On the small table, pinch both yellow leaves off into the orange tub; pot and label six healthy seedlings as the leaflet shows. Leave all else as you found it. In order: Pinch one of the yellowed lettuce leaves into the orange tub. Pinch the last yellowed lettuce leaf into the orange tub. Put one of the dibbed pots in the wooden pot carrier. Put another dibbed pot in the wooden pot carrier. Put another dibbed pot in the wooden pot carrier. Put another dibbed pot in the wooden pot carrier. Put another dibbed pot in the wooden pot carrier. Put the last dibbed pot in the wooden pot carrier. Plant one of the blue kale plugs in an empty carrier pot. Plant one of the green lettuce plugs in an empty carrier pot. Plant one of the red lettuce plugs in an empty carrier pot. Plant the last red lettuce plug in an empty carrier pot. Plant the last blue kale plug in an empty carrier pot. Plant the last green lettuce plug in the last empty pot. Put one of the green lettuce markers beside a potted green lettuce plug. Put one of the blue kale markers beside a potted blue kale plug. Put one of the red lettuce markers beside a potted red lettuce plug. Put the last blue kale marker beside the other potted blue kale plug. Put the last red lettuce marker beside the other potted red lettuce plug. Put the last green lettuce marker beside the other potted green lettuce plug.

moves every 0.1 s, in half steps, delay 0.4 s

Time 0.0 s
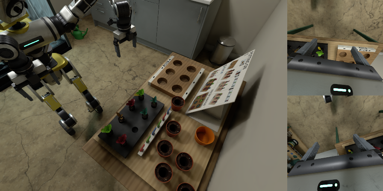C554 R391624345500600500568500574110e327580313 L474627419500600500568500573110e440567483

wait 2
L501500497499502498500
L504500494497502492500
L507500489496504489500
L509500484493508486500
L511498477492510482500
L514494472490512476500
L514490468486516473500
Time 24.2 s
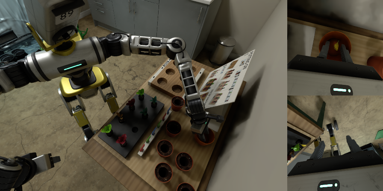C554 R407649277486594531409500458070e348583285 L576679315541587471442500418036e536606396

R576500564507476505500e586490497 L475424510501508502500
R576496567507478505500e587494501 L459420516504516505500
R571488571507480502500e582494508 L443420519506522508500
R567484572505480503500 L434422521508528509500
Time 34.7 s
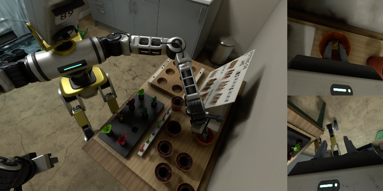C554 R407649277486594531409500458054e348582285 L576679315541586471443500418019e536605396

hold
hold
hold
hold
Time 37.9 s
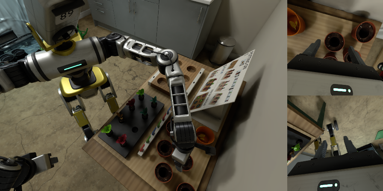C554 R407648277486594531409500458054e348582285 L542663285521597485442500418090e522600364

L505534496
L503518497
L502504499
L500500500
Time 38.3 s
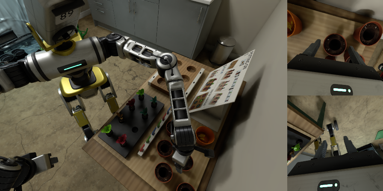C554 R407648277486594531409500458054e348582285 L543671284521597485442500418090e521605362

L500500500500500500482
hold
hold
hold
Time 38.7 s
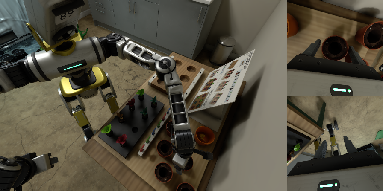C554 R407648277486594531409500458054e348582285 L544675284521597485442500418090e521606361

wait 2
L500478500
L499456506
L506440529
L512438555
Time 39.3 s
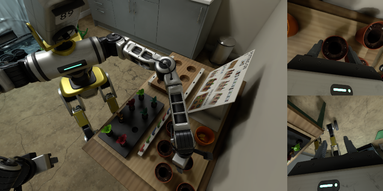C554 R407648277486594531409500458054e348582285 L544675284521597485442500418076e521606361

L517440577
L520446590
L522450596
L521452597
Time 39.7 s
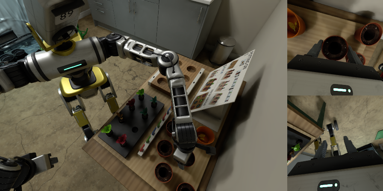C554 R407648277486594531409500458054e348582285 L545663290521597485442500418076e525599369

L519456598e521482597
L520460600
L523468603
L524474605
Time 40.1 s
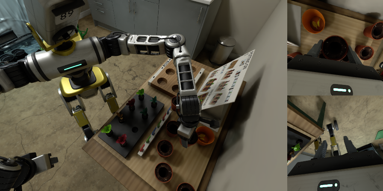C554 R407648277486594531409500458054e348582285 L549652310521597485442500418076e533594390

L523482606
L521486607
L524492607
L524500607
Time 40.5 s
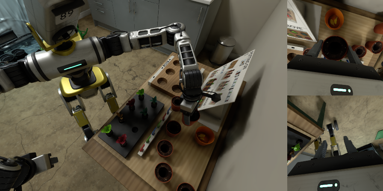C554 R407648277486594531409500458054e348582285 L553645332521597485442500418076e535595412

L524506607
L521508607
L523512606
L523516606e454558570
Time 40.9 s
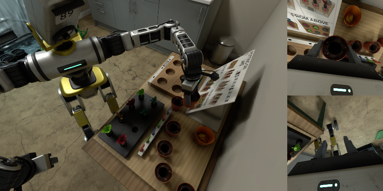C554 R407648277486594531409500458054e348582285 L557643355521597485442500418076e531603433

L523520606
L520524603
L522526601
L522530601
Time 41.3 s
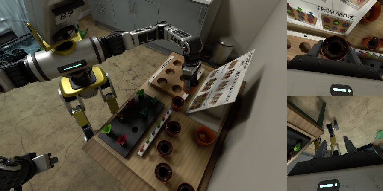C554 R407648277486594531409500458054e348582285 L562646379521597485442500418076e522615450

L521538597e448536538
L519546586e453534528
L512548552
L505542522
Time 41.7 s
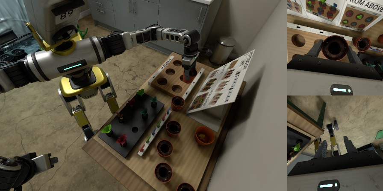C554 R407648277486594531409500458054e348582285 L566652401521597485442500419076e511624461

L501524507
hold
L499500498
hold
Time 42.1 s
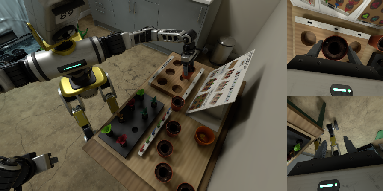C554 R407648277486594531409500458054e348582285 L568662414521597485442500418076e503629465

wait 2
L496510501
L494520502
L497530503
L498536501e491512502
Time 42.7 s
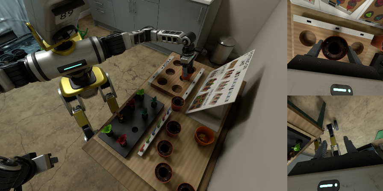C554 R407648277486594531409500458054e349582285 L568663414521597485442500418076e503629465

L500534500e491514502
L500526500
L500514500
L500506500500500500514
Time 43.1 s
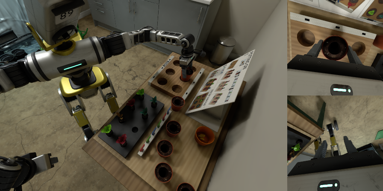C554 R407648277486594531409500458054e349582285 L567668414521597485442500418076e501630466

hold
hold
hold
hold
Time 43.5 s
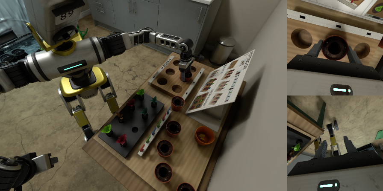C554 R407648277486594531409500458054e348582285 L567673414521597485442500418076e500631466

hold
L497488503
L495474504
L492458506
L490448500e501494502
L485454476497502497500e509500492
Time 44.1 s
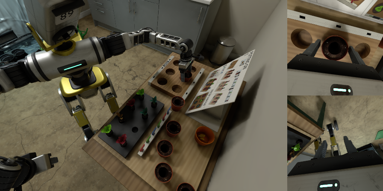C554 R407648277486594531409500458054e348582285 L567673414521597485442500418090e500631466

L484468446496506495500
L481484417496510493500
L477494397494510492500e535488479
L476498390494510492500e543486470
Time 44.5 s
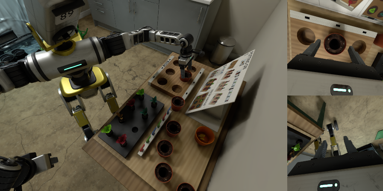C554 R407648277486594531409500458054e349582285 L566663414521596485442500418090e501630466

L478498389492512491500e546480467
L478498389491512492500e549472462
L477498387492512494500e554462455
L477498387491512492500e555452447
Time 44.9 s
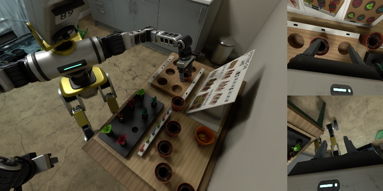C554 R407648277486594531409500458054e349582285 L561660395525595480437500422090e508627462

L478498389491510492500e552448441
L478498389491510492500e552440431
L477496387491512492500e547438422
L475498388491512492500e542444413
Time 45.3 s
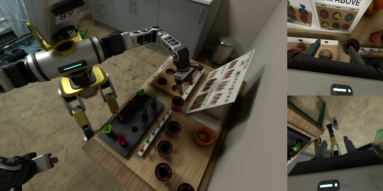C554 R407648277486594531409500458054e349582285 L557660370529592472430501428090e520619452

L477498387489512493500e534456409
L477498387489512493500
L477498387491512495500
L477496384489512493500
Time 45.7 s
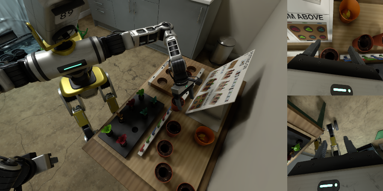C554 R407649277486594531409500458054e349582285 L552659346532588465425501434090e531606435

L475496385489510493500
L477496387489510493500e496484402
L477496387489512493500e489486402
L477496387489512493500e483492405
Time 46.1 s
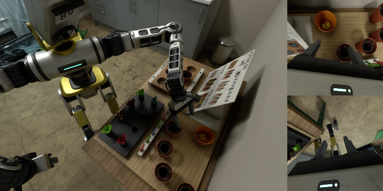C554 R407648277486594531409500458054e349582285 L547659321533584456419500441090e536599413

L477496387489512493500
L477496387489512496500
L478498386489510496500
L485506388491510495500
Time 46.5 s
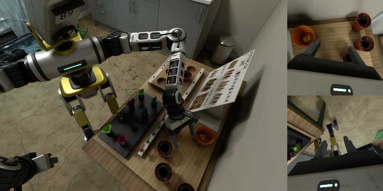C554 R407648277486594531409500458054e349582285 L542658297533579447415501448090e534596391

L491516395491508495500
L502524423e461526437
L510526453496502498500
L509516477
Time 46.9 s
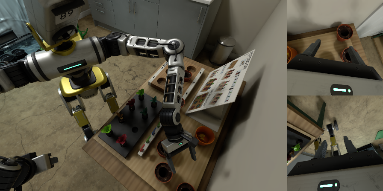C554 R407648277486594531409500458054e349582285 L538658272531574440411500455090e527599371

L505506493
hold
hold
hold
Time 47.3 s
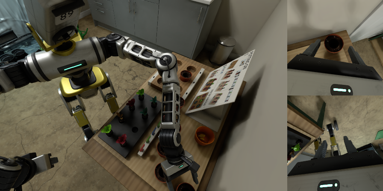C554 R407648277486594531409500458054e348582285 L538664257530571436409500458090e521604361

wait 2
L505510493
L510522487
L510532481
L512534480
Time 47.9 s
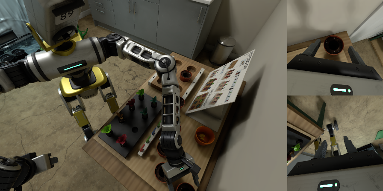C554 R407648277486594531409500458054e348582285 L538664257530571436409500458090e521604361

L509534482
L506526485
L504514492500500500500
hold
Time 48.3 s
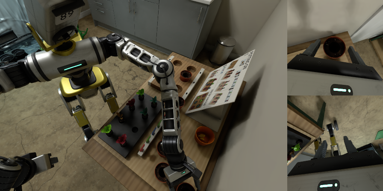C554 R407648277486594531409500458054e348582285 L541670253530571436409500458090e517610357

hold
L500500500500500500482
hold
hold
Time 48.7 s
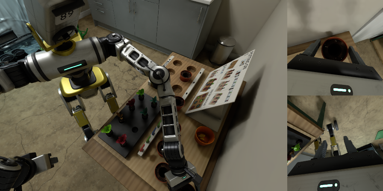C554 R407648277486594531409500458054e348582285 L542673251530571436409500458090e515613355

hold
hold
hold
L500478500
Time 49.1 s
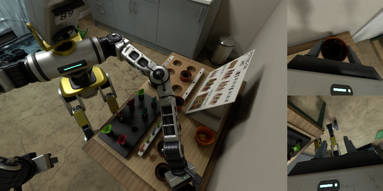C554 R407648277486594531409500458054e348582285 L541673251530571436409500458075e515613355

L501454504
L499432524500502500500
L498428548
L503428570500504500500
L504434583e551446587
L506438591501504502500e547456594
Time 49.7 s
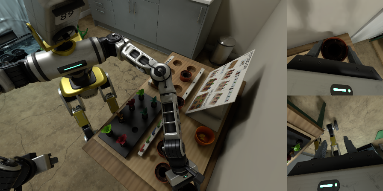C554 R407648277486594531409500458054e348582285 L541665253530571436409500459075e518607358

L507442593501506502500e539466597
L511450595500506500500e532476598
L514456598500504500500
L518458600501504502500
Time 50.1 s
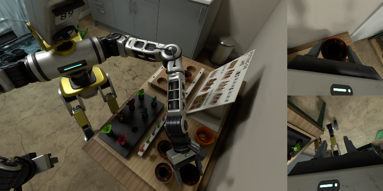C554 R407648277486594531409500458054e349582285 L542650271528571435408500461075e529596377

L519464601501506502500
L522470601500506500500
L526476603500504500500
L529482604500504500500
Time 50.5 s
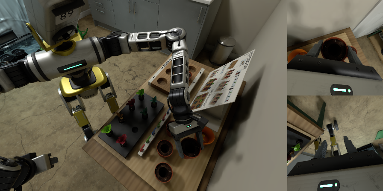C554 R407648277486594531409500458054e348582285 L544640292526571434407500464075e535593399

L531488604500506500500
L534492604
L534498604503504500500
L536502603502504499500
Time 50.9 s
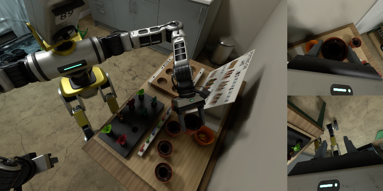C554 R407648277486594531409500458054e348582285 L549635314523571433406500467075e534599423

L537504602500506500500
L539506603e455556565
L537508604500504500500
L535510601500504500500
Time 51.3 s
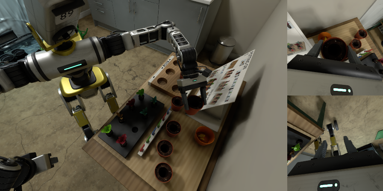C554 R407648277486594531409500458054e348582285 L556634337521571433405500470075e527609442

L536512603501504502500
L536514603501504502500
L534516604500504500500e462532529
L533518603502504499500e467530522
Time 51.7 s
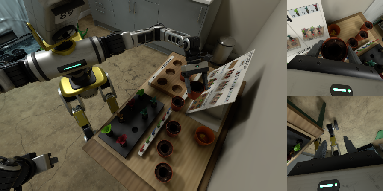C554 R407648277486594531409500458054e349582285 L563636360519571432404500473075e517620455

L532520601502504499500e472526516
L532520601500504500500e475520513
L530524602500504500500e481512511
L529526601e486506509
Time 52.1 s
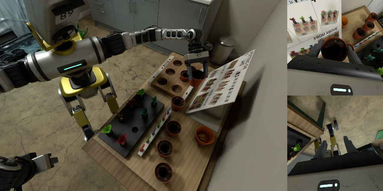C554 R407648277486594531409500458054e348582285 L570639382516571431403500477075e509627461

L528528599501502502500e492500506
L526530600501504502500e497498503
L528532599502504499500e504494499
L525540593502504499500e507492496
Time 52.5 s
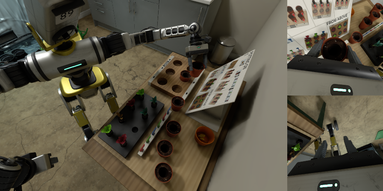C554 R407648277486594531409500458054e348582285 L576644405514571431402500480075e504630464

L521550581e512496493
L515552553
L508544522
L502524506
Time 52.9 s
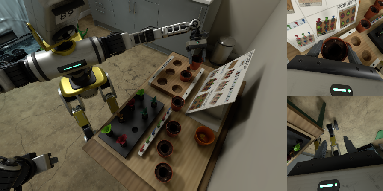C554 R407648277486594531409500458054e348582285 L581652426512570430402500483075e505629464

hold
hold
hold
L499510498500502500500
